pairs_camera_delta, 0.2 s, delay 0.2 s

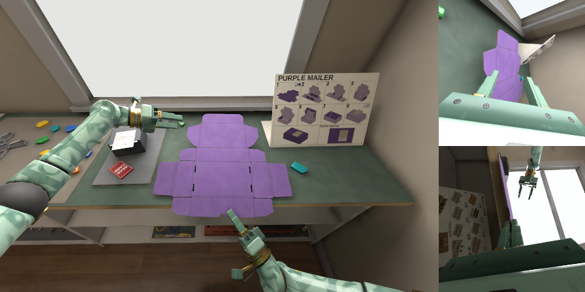R 37 222 540, -58 -72 37, 1 -46 -89, 3. L -160 -89 612, 87 3 50, 48 -32 -82, 57. Base. Head 0 46. Camera 1336, 0 -69 -72

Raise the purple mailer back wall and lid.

R: position x=-1 y=+5 z=+9 rotation rx=+12.9 ry=+0.2 rz=-0.4 grip=-2 | L: position x=-7 y=-2 z=+35 rotation rx=+2.2 ry=+6.6 rz=-3.6 | base forward=+0 left=+0 turn_left=+0.0
